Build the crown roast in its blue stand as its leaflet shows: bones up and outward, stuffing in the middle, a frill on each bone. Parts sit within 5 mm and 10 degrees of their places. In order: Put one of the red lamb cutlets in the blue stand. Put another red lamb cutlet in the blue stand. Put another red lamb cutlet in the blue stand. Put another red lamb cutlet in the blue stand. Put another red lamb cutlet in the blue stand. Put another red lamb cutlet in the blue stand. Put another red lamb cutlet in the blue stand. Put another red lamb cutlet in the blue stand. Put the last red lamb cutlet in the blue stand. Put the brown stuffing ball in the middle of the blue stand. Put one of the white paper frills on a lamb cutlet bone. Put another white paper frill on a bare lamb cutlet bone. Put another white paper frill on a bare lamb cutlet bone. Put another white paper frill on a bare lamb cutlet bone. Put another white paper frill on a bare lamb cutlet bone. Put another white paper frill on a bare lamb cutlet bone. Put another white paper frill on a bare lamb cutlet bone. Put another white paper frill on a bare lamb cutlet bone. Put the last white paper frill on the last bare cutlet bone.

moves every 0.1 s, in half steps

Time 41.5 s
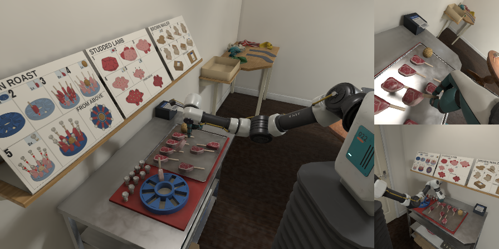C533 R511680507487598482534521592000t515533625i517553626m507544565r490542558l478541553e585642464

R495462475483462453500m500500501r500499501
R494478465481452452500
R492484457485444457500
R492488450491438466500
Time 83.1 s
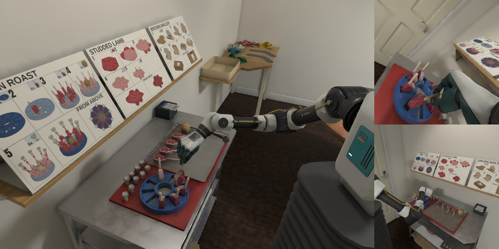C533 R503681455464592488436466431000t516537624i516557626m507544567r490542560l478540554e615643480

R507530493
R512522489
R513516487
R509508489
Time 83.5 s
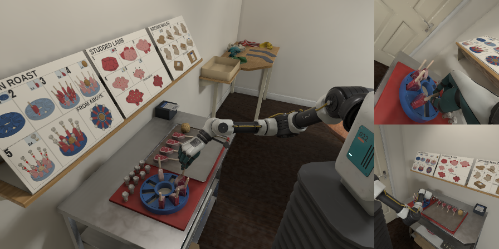C533 R505687453464592488436466431000t516537624i516557626m507544567r490542560l478540554e616646478

R506504494
R502500497
hold
hold
Rt500503499i500497499
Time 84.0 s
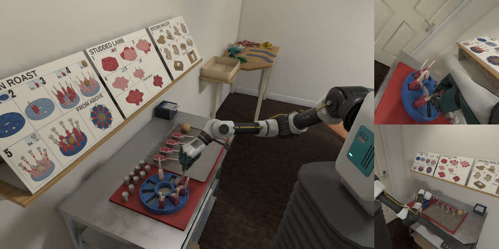C533 R506687453464592488436466431000t516537624i516557626m507544567r490542560l478540554e617647478

Rt500501500i500499500
Rt500498500i500502500
Rt500496500i499504500
Rt500489500i499511499m500500502r500499502l500500501
Rt500488500i499512500r500498503l500499502
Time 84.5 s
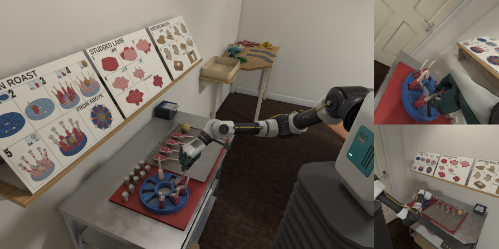C533 R506687453464592488436466431006t515532624i515561626m507544568r490541560l478540554e617647478

Rt500492500i500508500m500501503r500498503l501498503
Rt500497500i500503500m500501503r500499503l501499503
Rm500500502
Rm500500502r500500502
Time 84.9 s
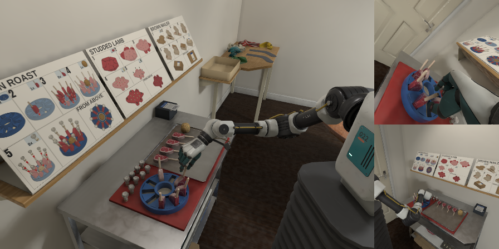C533 R506687453464592488436466431018t515524624i515570626m507544572r490539565l479539558e617647478

Rm500500502l500500501
Rr500501502l500500501
R504482498m500500502
R509456501
R515450514506494502500m500499501
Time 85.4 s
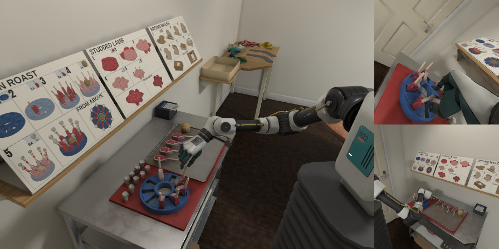C533 R506684453464592488436466431018t515524624i515570625m507544574r490540566l478539559e618644480

R521470533518486505500
R524508551534476510500
R526542567546466513500
R524558566547462512500
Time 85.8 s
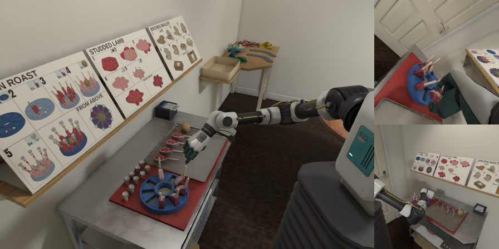C533 R511686465458590504453482414018t515524624i515570625m507543574r490540566l478539559e620636488

R521556556542466508500
R513540535529476507500
R507518514
R502502501503498499500
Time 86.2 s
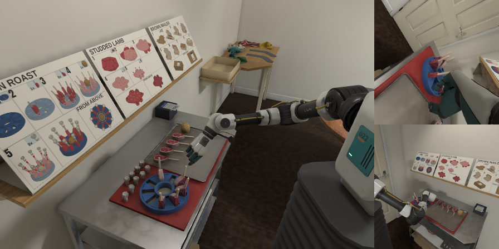C533 R514693472453587512466495406018t515524624i515570625m507543574r490540566l478539559e620636488

R501496498501500498500
hold
B501499500
B507494500
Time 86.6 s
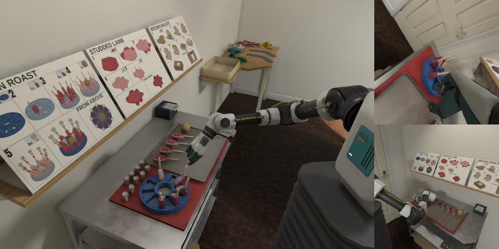C533 R513693473453588513466496406018t515524624i515570625m507543574r490540566l478539559e620636488

B517485500
B528476500
B536470501
B539468501
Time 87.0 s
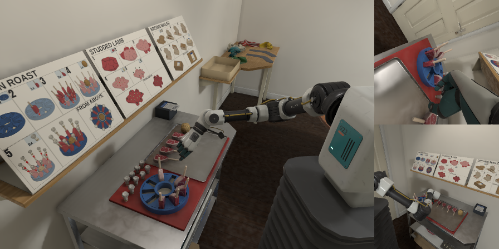C533 R500693482454588513466496406018t515524624i515570625m507543574r490540566l479539559e608637495

B535471501
B525479500
B513489500
hold
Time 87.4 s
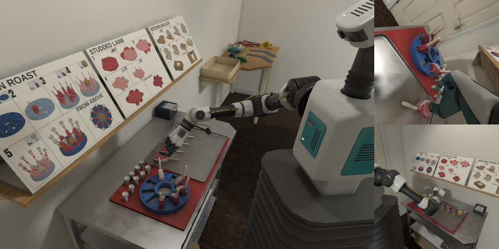C533 R489694488454588512466496406018t515524624i515570625m507543574r490540566l479539559e597636504

hold
hold
hold
hold
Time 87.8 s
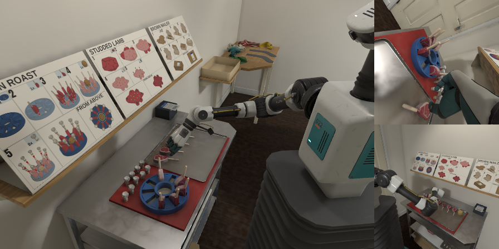C533 R491693487453588513466496406018t515524624i515570625m507543574r490540566l479539559e597636503

hold
hold
hold
hold
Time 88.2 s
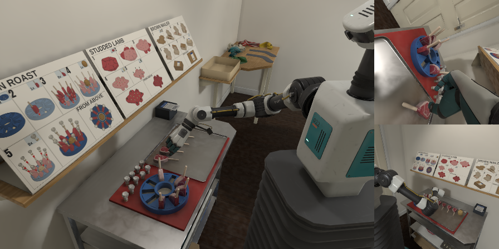C533 R490693488454588513466496406018t515524624i515570625m507543574r490540566l479539559e596636503

hold
R506506509508492503500
R513518520515484503500
R518534531521478504500
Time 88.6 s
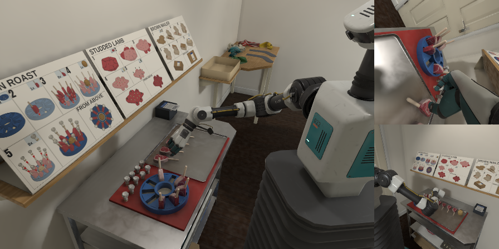C533 R492696491451586515473502404018t515524624i515570625m507543574r490540566l479539559e597636503

R519546534523476505500
R515550521514482504500
R507544507506492502500
R501526498
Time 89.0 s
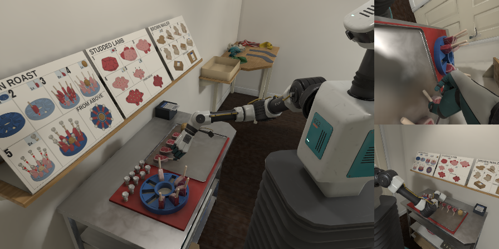C533 R494706495448583517483510402018t515524624i515570625m507543574r490540566l479539559e597640501

R499508497
hold
hold
R500512500t500505500i500495500
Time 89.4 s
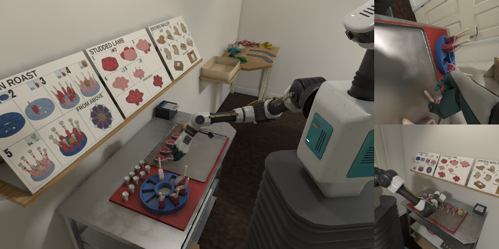C533 R494706495448583518483510402018t515524624i515570625m507543574r490540566l479539559e596641500

R500528500
R498528499500498500500t500505500i500495500
R499518497t499504500i500494500
R499508497t499504500i500495500
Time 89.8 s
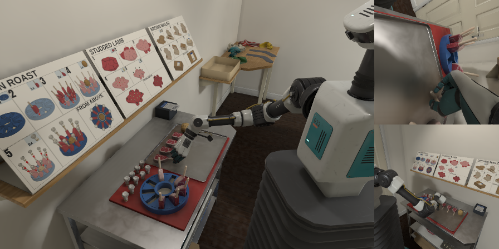C533 R493712495447583517484510402007t515530624i515562626m507543574r490540566l479539559e595644496

Rt500504500i501494500
Rt500505500i501494500
R502500501t500505500i501494500
Rt500505500i501493500
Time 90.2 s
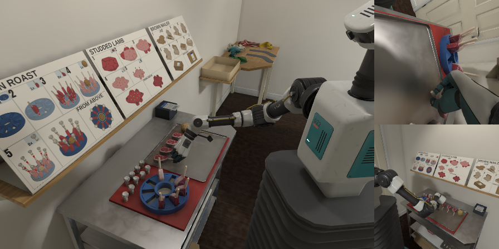C533 R493712495447583517484509402000t515535625i516558626m507543574r490540566l479539559e594644496

Rt500501499i501493499
Rt501506498i502491497m500500499r500500499
Rt502513495i503486494m500500497r500500497l501501498
Rt502519493i503484492
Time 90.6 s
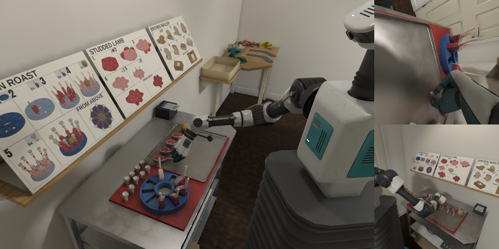C533 R493712495447583517484510402000t515536624i517554626m507543572r490540564l479539558e594644496

Rm500500497r500500497l501501497
Ri502483493m500500497r500500497
R501494498504500498500t502513496i502486495m500500497l500500498
R499486497508500498500t502511497i502489496m500500497r500500497l500500498
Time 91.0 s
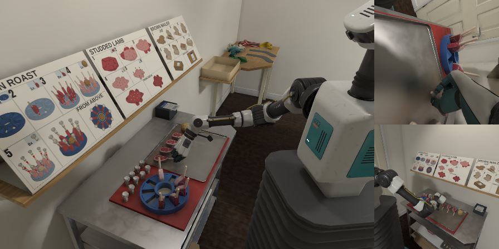C533 R494712495448584518484511402000t515536624i516555626m507543568r490540561l479540555e595644496

R491464499510498499500t502508498i502492497m500500497l500500498
R481436504510496499500t502504499i501496499m500500497r500501497l500501498
R464420515503490499500t501504499m500501498
R443416525488486500500m500501500r500501500
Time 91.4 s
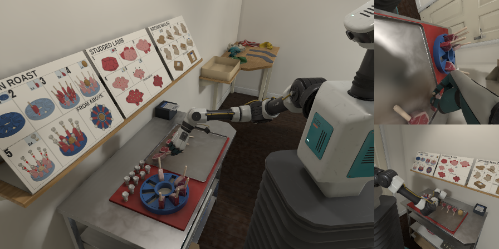C533 R488700497447583519489515402000t515535624i517556626m507544565r490541558l478541553e592641499

R433428530477486502500m500500502l500500501
R439448527476490501500
R450470522478492500500
R454472520480494501500
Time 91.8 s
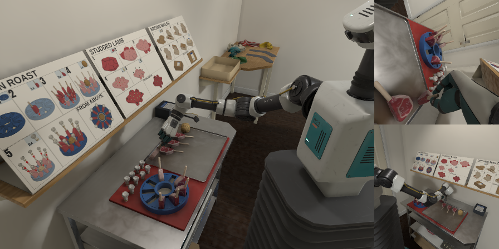C533 R476691503446584501496498400000t515535624i517556626m507544567r490541559l478541554e574636496

R461448513483494501500
R471418508486496500500
R494414494479502491500
R520434473467508481500
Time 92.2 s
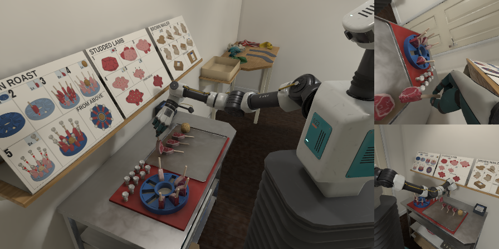C533 R471677503449585488496483401000t515535624i517555626m507544567r490541559l478541554e562628494

R543456449466508478500
R556468432473502483500
R565476418484496487500
R565480411493494493500
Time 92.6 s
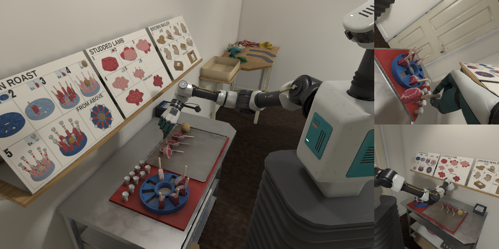C533 R483671489459588474493469405000t515535624i517555626m507544567r490541559l478541554e575629501

R557486406499498494500
R547492402499502497500t501506498r500500501l501499501
R532496411497506501500i500494498
R520500425498508503500
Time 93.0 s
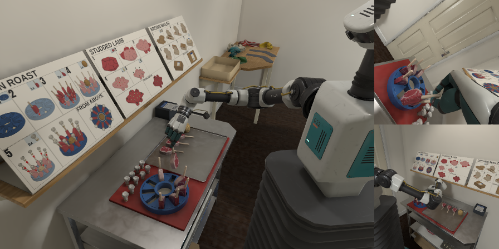C533 R491670470460588475490468406000t515536624i516556626m507544567r490541560l479540555e588627507

R509502449498508506500r500500499l500500499
R505502470
R502498487499502502500
R502498494
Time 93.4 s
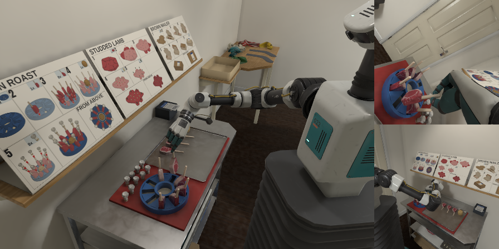C533 R492671465457587476488468406000t515536624i516556626m507544567r490541559l478540554e591628508

hold
hold
hold
R499512497495496504500
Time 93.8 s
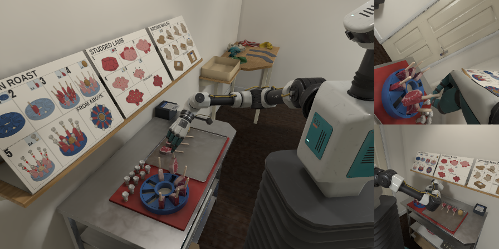C533 R492671465457587475488467406000t515536624i516556626m507544567r490541559l478540554e591628508

R497528498490490508500
R497542498490488508500
R498542496491490506500
R499528494
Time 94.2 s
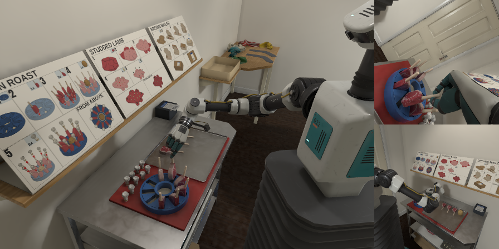C533 R491680464455582466496460408000t515536624i516556626m507544567r490541559l478540554e589635502

R501508496
hold
hold
hold
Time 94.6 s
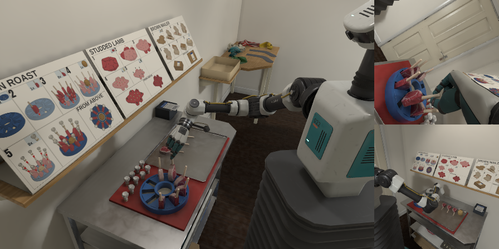C533 R491680464455582466497460408000t515536624i516556626m507544567r490541559l478540554e589636501

hold
R497498498500498500500
R492498497499494502500
R491498496499494502500
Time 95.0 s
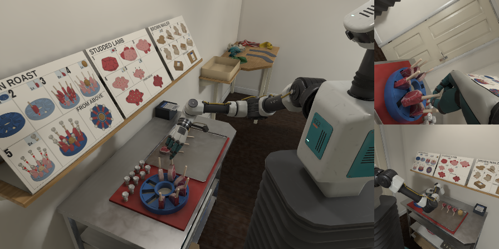C533 R490680464455582464499460408000t515536624i516556626m507544567r490541559l478540554e588637500

R494500498
R498512499500498500500
R501526498
R509528497
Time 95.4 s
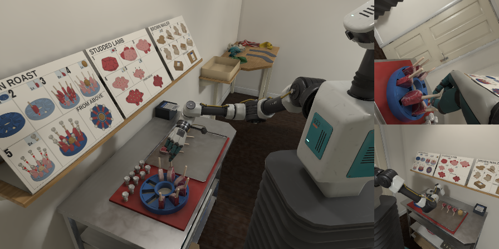C533 R489684464455582464500460409000t515536624i516556626m507544567r490541559l478540554e586640498

R518522498
R520514499
R517510499
hold
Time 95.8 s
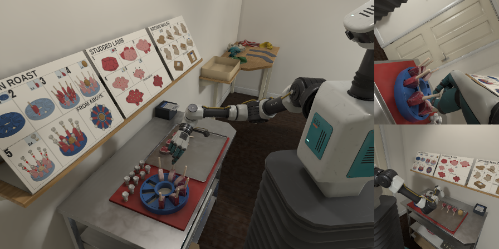C533 R493688464455582464500460408000t515536624i516556626m507544567r490541559l478540554e588640498

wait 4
Rt501503500i501497499
Rt501500500i500499500
Rt500498500i500502500
Rt500496500i499504500
Rt500489500i499513499m500500502r500500502l500500501
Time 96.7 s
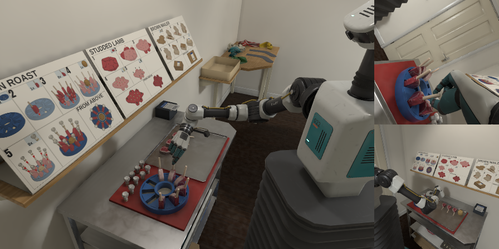C533 R493688464455582464500460408004t515533624i516559626m507544567r490541559l478540554e589640498

Rt500489500i499513499m500499503r500500503l500500502
Rt500494500i500509499m499500505r500500503
Ri500503500m500499503r500500503l500500502
Rm500500502
Rm500500502r500500502l500500502
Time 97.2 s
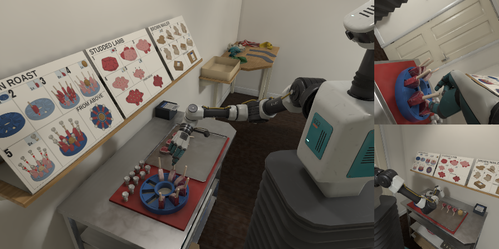C533 R493688464455582464500460408017t515525624i515570625m507543573r490541564l478540557e588640498

Rr500500502
Rl500500502
R503482499i500499500r500499501
R506456506r500499501l501500501
R507442519500510493500
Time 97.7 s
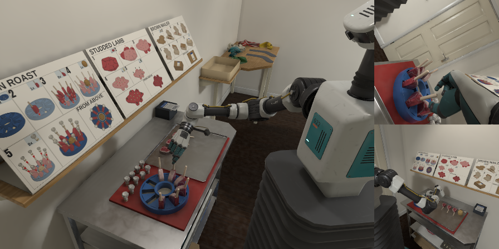C533 R493684465455582464500460408017t515525624i515570625m506543574r490540566l478540559e589638500

R504450531498526477500l501499501
R502472542496542466500
R501492546495552461500
R499506549496558459500
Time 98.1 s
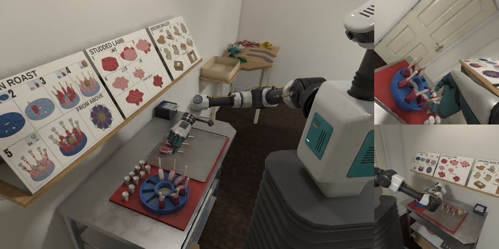C533 R494679473465589472469461414017t515525624i515569625m506543574r490540566l479539560e593626509

R499512552495560461500
R500514555492564464500
R502514556493566467500
R503516557494564470500
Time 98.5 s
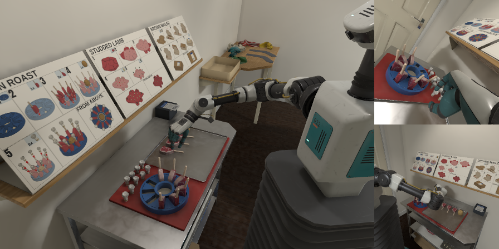C533 R495682485479596480426471439017t515525624i515569625m506543574r490540566l479539560e597619513

R506516561491564473500
R507518562490564475500
R508516560490564479500
R511516560490564482500
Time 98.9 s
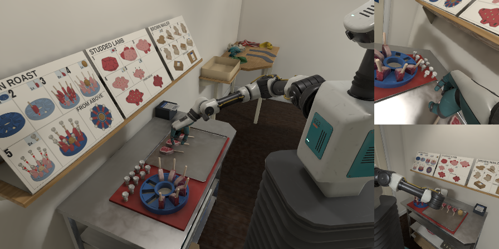C533 R496686498488597480403484481017t515525624i515569625m506543574r490540566l479539560e601615515

R513516561492562483500
R515516562493564486500
R516516560492566487500
R519514558492568490500
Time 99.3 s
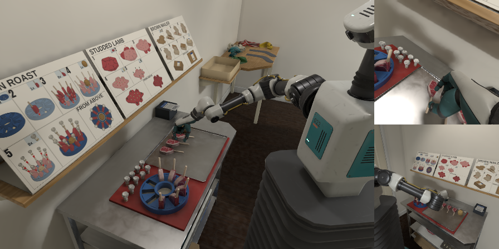C533 R499689509489597479402493520017t515525624i515569625m506543574r490540566l479539560e604616515

R521514559493570493500
R523512560492572497500
R526512560492572502500
R528510559492574505500
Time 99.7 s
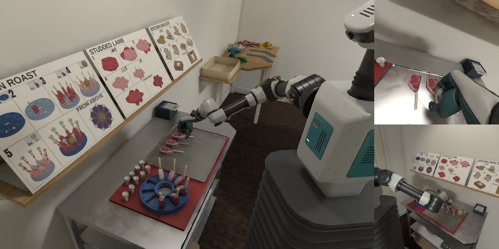C533 R503693524481596480427500569017t515525624i515569625m506543574r490540566l479539560e607618514

R528510556489574510500
R529510555488572514500
R532512554489570517500
R531512551490570520500
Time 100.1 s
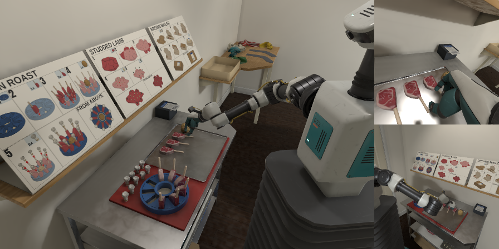C533 R509696536464592486470502595017t515525624i515569625m506543574r490540566l479539560e610622513

R530516549489568521500
R528522545489564524500
R522536536492548519500
R513548520497528512500
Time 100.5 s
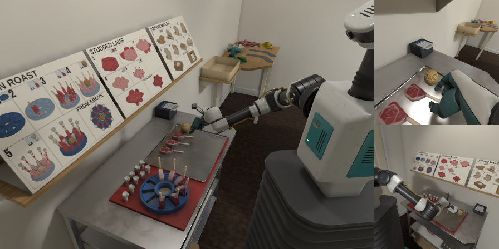C533 R514701546447585499512508599017t515525624i515569625m506543574r490540566l479539560e612631507

R506538506498512506500
R501516498
hold
hold
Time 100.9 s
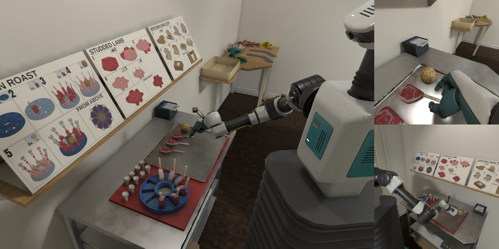C533 R515706547445583502517510598017t515525624i515569625m506543574r490540566l479539560e611638503

R501514498t500503500i500496500
R498530499501502498500t500505500i500495500
R499532497i500495500
R498518496t500504500i500495500
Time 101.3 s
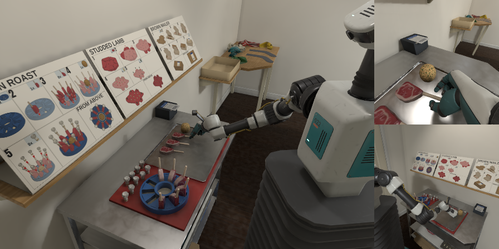C533 R515710547445584502518509598011t515528624i515566626m506543574r490540566l479539560e610643499

R499508497t500504500i500495500
Rt500504500i500494500
Rt499504500i500495500
Rt500504500i501494500
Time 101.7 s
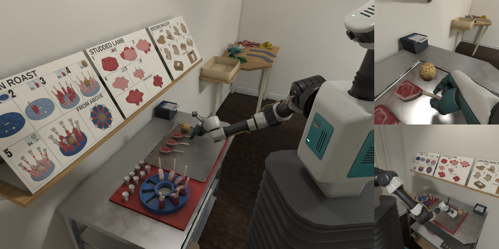C533 R515712547445584503518509598004t515533624i516560626m506543574r490540566l479539560e609644498

Rt500504500i501494500
R499500497i500494500
Rt500506498i500494498r500500499l500500499
Rt501513496i502488495m500500497r500500497l500500498
